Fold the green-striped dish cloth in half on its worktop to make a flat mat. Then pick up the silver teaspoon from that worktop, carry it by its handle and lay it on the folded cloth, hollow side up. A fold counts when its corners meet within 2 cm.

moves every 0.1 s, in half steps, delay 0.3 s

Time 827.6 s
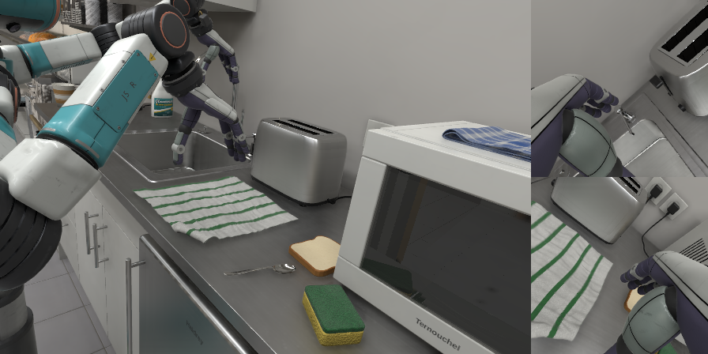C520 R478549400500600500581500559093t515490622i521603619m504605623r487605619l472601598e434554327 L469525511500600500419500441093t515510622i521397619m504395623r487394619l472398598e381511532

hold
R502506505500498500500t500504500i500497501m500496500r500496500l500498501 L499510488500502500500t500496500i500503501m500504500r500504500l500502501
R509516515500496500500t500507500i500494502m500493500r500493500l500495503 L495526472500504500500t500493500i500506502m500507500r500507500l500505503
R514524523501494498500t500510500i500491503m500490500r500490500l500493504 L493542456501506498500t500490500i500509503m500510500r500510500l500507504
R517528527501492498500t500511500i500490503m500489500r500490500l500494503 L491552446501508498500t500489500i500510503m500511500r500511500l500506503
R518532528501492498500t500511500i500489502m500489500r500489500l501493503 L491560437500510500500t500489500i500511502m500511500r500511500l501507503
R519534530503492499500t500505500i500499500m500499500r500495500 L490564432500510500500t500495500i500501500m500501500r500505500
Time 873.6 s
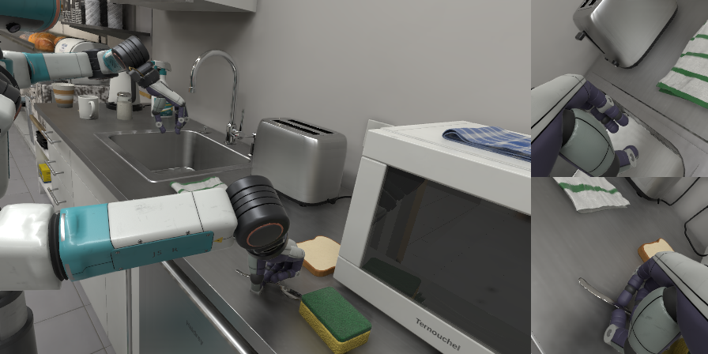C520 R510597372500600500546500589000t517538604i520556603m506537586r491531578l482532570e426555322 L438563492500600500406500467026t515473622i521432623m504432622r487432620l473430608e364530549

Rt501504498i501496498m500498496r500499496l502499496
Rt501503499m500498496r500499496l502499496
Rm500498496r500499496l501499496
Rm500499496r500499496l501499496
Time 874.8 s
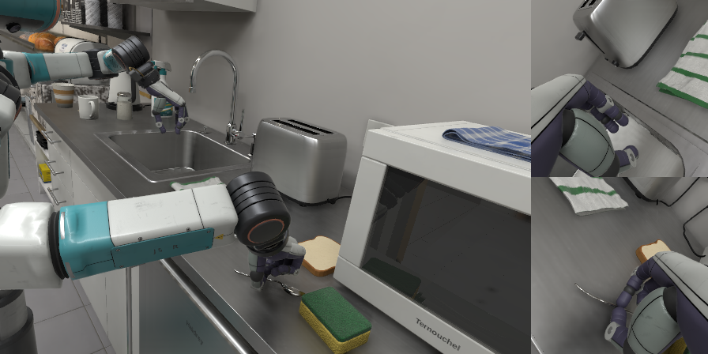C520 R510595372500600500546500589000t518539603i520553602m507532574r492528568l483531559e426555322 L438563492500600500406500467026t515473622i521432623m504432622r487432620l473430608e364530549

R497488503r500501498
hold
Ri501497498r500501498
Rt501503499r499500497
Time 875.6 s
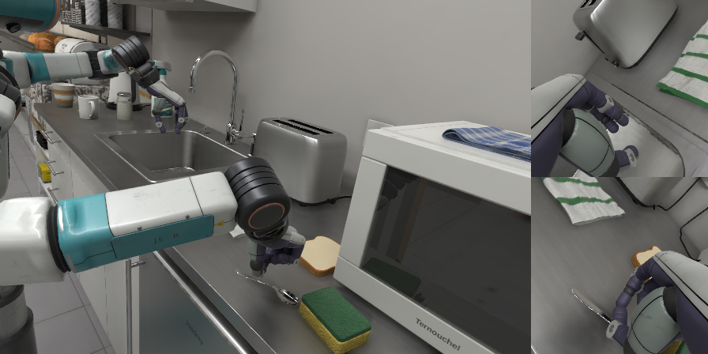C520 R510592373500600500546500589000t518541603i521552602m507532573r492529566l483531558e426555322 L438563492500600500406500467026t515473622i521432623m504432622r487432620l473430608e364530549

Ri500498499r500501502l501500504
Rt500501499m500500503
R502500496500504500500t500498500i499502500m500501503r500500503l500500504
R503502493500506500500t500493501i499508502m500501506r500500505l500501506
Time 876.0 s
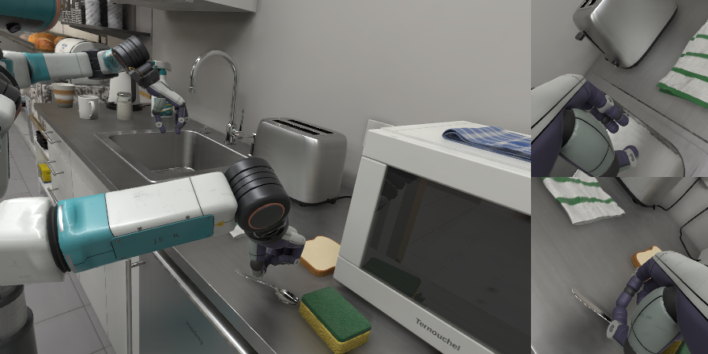C520 R510592373500600500546500589000t517541604i520553602m507533576r492530569l483531562e426555322 L438563492500600500406500467026t515473622i521432623m504432622r487432620l473430608e364530549

R504504491500508500500t500492500i498511502m500501506r499500506l500501504
R504504491500510500500t500493501m500501506l500501503
R504506491500512500500t500496500r499501503l500501502
R504508491500510500500m500501503r500501502l500501502
R504510491500508500500m499501502l500501502
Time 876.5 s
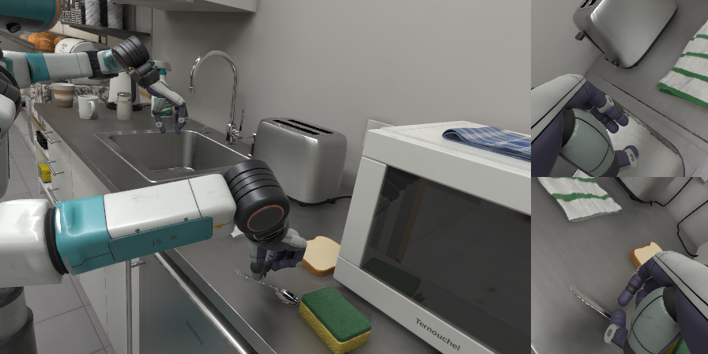C520 R511592371500600500551500586000t517534604i518561604m507534583r492530575l483531566e425556322 L438563492500600500406500467026t515473622i521432623m504432622r487432620l473430608e364530549

R503512493500506500500m499501501l500501502
R502516496500504500500l500500502
R501516498
R500514500
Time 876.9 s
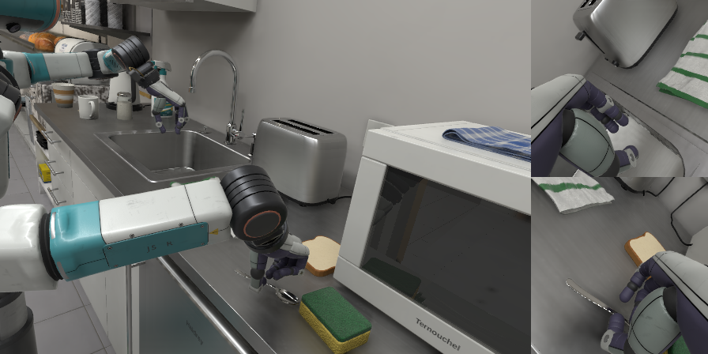C520 R512594369500600500557500582003t517532604i518564604m506535586r491531578l482532568e424557322 L438563492500600500406500467026t515473622i521432623m504432622r487432620l473430608e364530549

R500512500l500500501
hold
Ri500501501
Ri499501502
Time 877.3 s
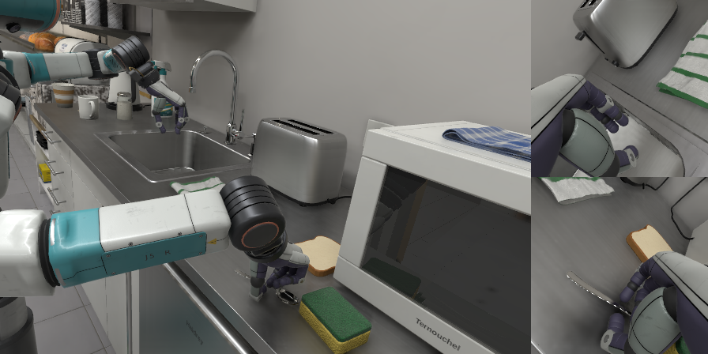C520 R512597369500600500558500582003t517532604i518563604m506536586r491531578l482532570e424558322 L438563492500600500406500467026t515473622i521432623m504432622r487432620l473430608e364529549

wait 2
R498506499
Rt500502500i500499501
Rt500505500i500496500
R496506498
Rt500504500i500496500
Ri500496500
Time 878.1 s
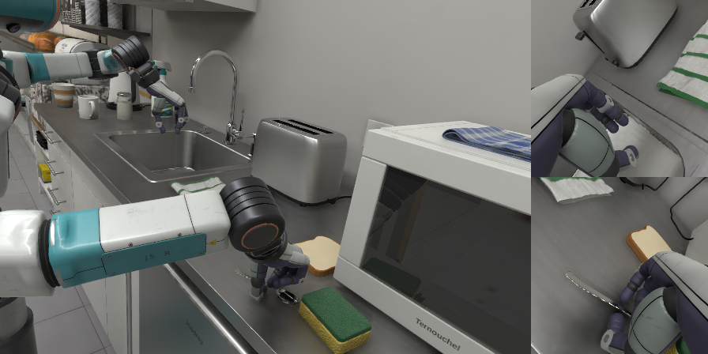C520 R512597369500600501558499582000t517533604i518562604m506536586r491531578l482532570e424558322 L438563493500600500406500467026t515473622i521432623m504432622r487432620l473430608e364530549

R498504499
Rt500502501i500496500
Rt500503501i500496500
Rt500501500i500499500
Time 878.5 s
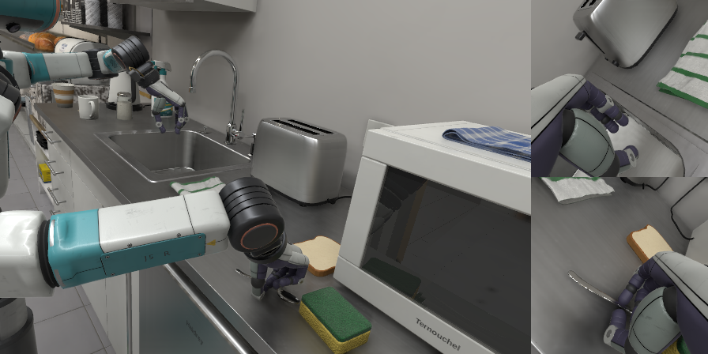C520 R512597369500600500558500582000t517537603i519557603m506536586r491531578l482532570e424558322 L438563492500600500406500467026t515473622i521432623m504432622r487432620l473430608e364530549

Rt501500499i501499499m500500499r500500498l501500499
Rt501503498i501496497m501498496r500499496l501499496
hold
Ri500497499m501498496r500499496l501499496
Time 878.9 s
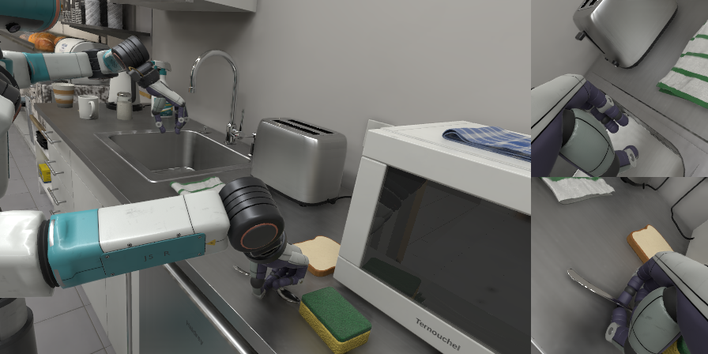C520 R512598369500600500558500582000t517539603i520555603m506536586r491531578l482532570e424558322 L438563492500600500406500467026t515473622i521432623m504432622r487432620l473430608e364530549

Rt500503500i500498499m500498496r500499496l501500496
Rm500498496r500499496l501500496
R500500500m500499496r500499496l501500496
R500496500m500499496r500499496l501500497
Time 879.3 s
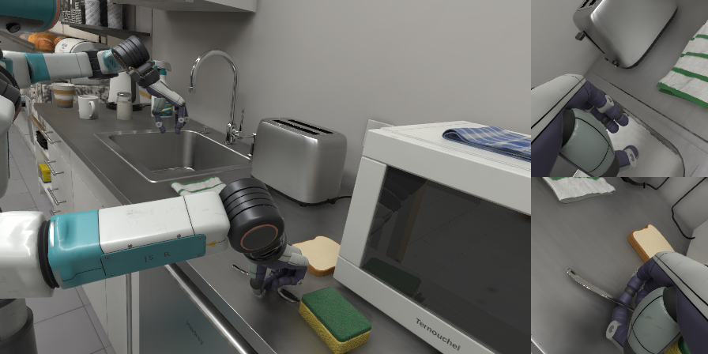C520 R512598369500600500558500582000t517541602i520552602m507533581r492530574l483531565e424558322 L438563492500600500406500467026t515473622i521432623m504432622r487432620l473430608e364530549

R500490500r500499496
R500486500i501497499m500500497r500500496l500500499
R500484500l500500499
R500486500t501503499m500500498r500500497
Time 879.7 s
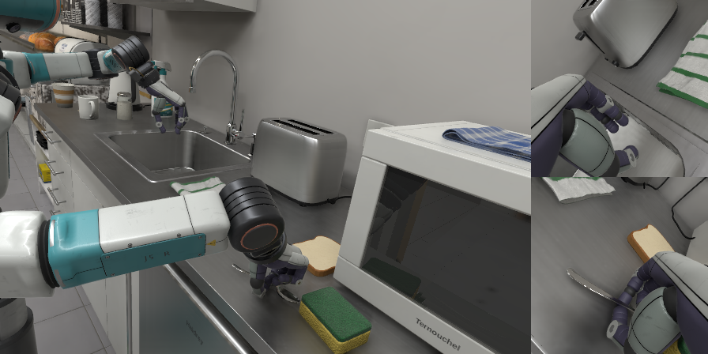C520 R512597369500600500558500582000t517541603i520552602m507532577r492529569l484531560e424558322 L438563492500600500406500467026t515473622i521432623m504432622r487432620l473430608e364530549

R500488500i500497498m500500498r500500497
hold
Rm500501498
Rr500501498
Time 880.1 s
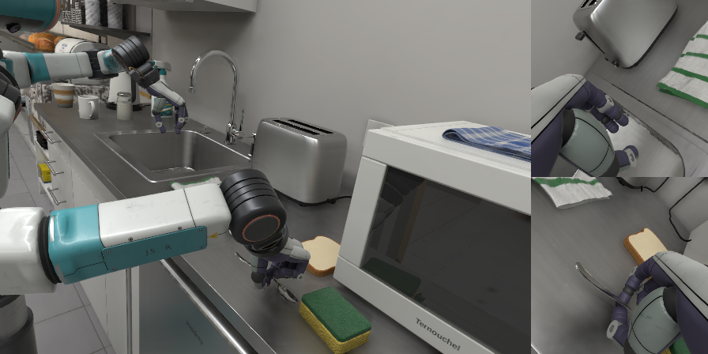C520 R512594369500600500558500582000t517541603i521552602m507532574r492529567l483531559e425557322 L438563492500600500406500467026t515473622i521432623m504432622r487432620l473430608e364530549

hold
R497500501t501506496i501495496m500500502r500501499l501500502
R495504507500502500500t502513492i503489492
R493506512500504500500t503519486i504484486m500500501
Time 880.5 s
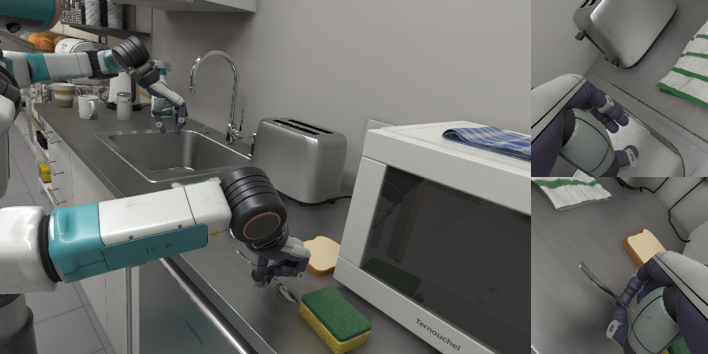C520 R512594369500600500558500582000t517541603i520552602m507533572r492529566l483531558e425557322 L438563492500600500406500467026t515473622i521432623m504432622r487432620l473430608e364530549

R491508516500506500500m500500498r499500497l501500500
R489506519500508500500m500500497l500500499
R491506520500510500500r500500496
R490504518501510498500m500500498r500500497l500500499
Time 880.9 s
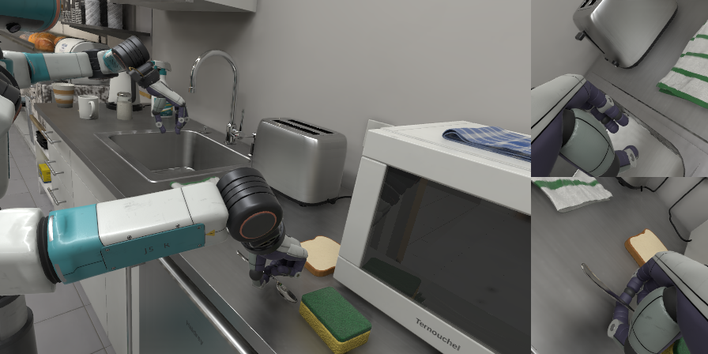C520 R511595371500600500560500580000t517543602i520551601m507533573r492529567l483531559e424558322 L438563492500600500406500467026t515473622i521432623m504432622r487432620l473430608e364530549

R492504514500510500500
R493504510500508500500t504517488i504486488e497496497
Rt502508495i501494494m500500504r500500503l500500502
R499500502t500495500i499507501m500500509r500499507l500500507
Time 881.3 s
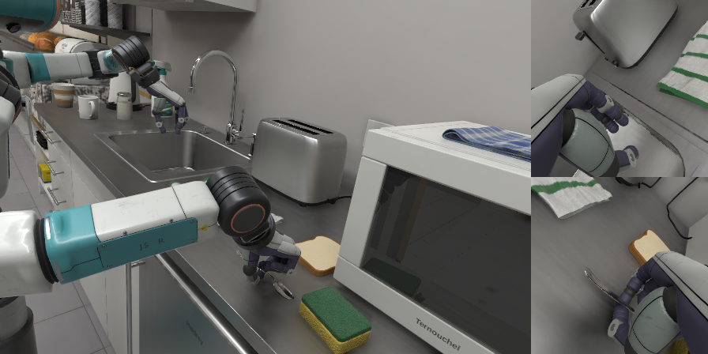C520 R509597375500600500566500575000t517543602i520551601m507533570r492529564l483531557e422560321 L438563492500600500406500467026t515473622i521432623m504432622r487432620l473430608e364530549

Rt500487502i497516503m499503514r499502508l500501512
Ri497515504m499504513r499501506
Rt501490502m500502504r499501504
Rm500501503r500501503l500501504
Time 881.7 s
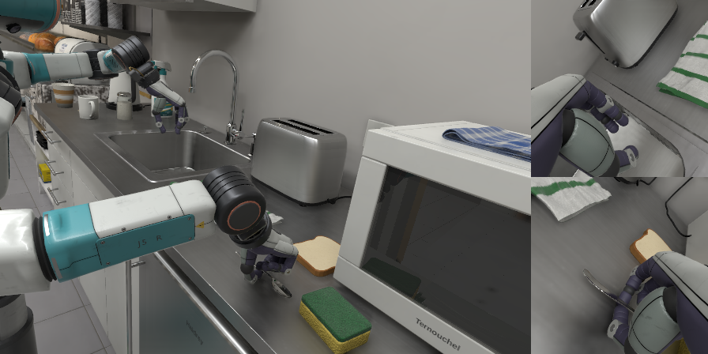C520 R509597376500600500567500574000t517539602i520557602m507533579r492529571l482531563e422559321 L438563492500600500406500467026t515473622i521432623m504432622r487432620l473430608e364530549

Rr500501503
Rt500499500
Rl500501502
Ri499501501
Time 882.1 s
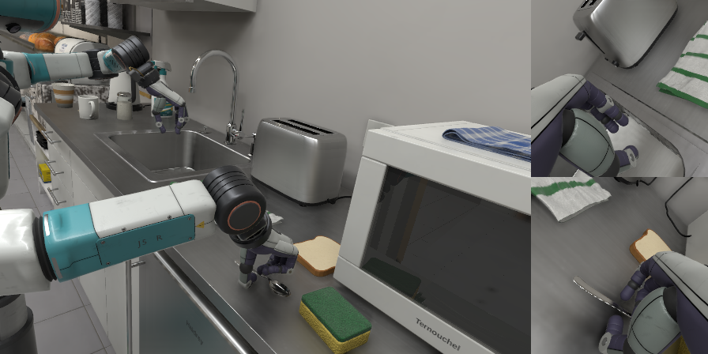C520 R509597376500600500567500574007t518529604i518567605m507536586r491531577l482532569e422559321 L438563492500600500406500467026t515473622i521432623m504432622r487432620l473430608e364530549

hold
hold
R498490499498498499500i500502501
R501478498497498497500
R501468498496496494500i500501500
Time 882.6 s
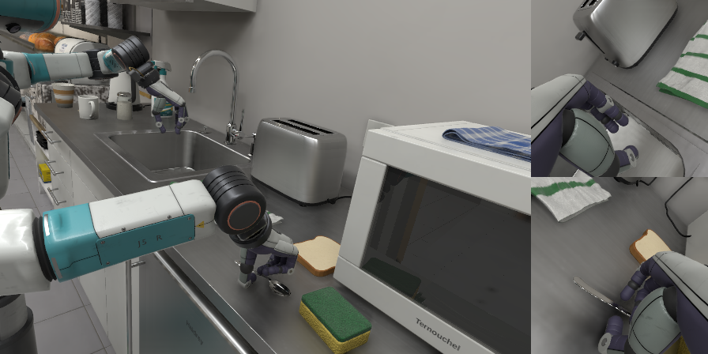C520 R508597376500600500567500574008t518529604i518567605m506536586r491531578l481533570e422559321 L438563492500600500406500467026t515473622i521432623m504432622r487432620l473430608e364530549

R501464498493492490500i500499500
R501464498492488488500
R502466496491486485500
R502472496491488485500
